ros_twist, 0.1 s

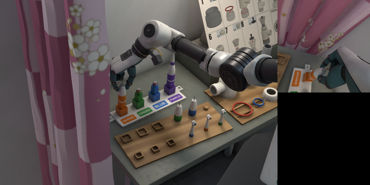R 630 -253 928, 2 1 -100, 70 71 2, 8, tips 13 30 125, 18 61 126, 7 45 69, -10 41 62, -22 41 56. Base. Camera -25 711 1930, 39 -64 -66, -84 -55 4

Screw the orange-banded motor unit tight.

twist: {linear: {x: 0.000, y: 0.000, z: 0.000}, angular: {x: 0.00, y: 0.00, z: 0.00}}
gripper: {position: 0.000}
thumb: {thumb_x: -0.011, thumb_y: -0.075, thumb_z: 0.020}
index: {index_x: -0.019, index_y: 0.065, index_z: 0.024}
middle: {middle_x: 0.000, middle_y: 0.000, middle_z: 0.000}
ring: {ring_x: 0.000, ring_y: 0.000, ring_z: 0.000}
little: {little_x: 0.000, little_y: 0.000, little_z: 0.000}
cmd_vel: {linear: {x: 0.000, y: 0.000}, angular: {z: 0.00}}
